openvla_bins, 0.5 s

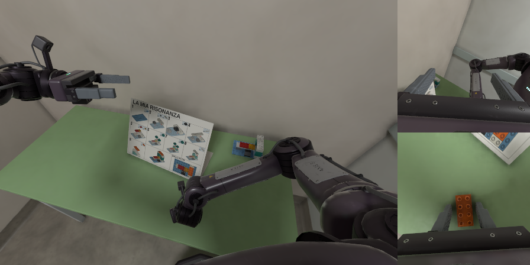R -60 314 700, -15 34 93, 93 -28 25, 46. L -199 -116 416, 100 0 10, 9 51 -85, 110. Base. Head -16 48. Camera 751, 0 -67 -75

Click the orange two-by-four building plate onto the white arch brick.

128 128 130 128 128 127 15 128 128 128 128 128 128 255 128 128 128 128 128
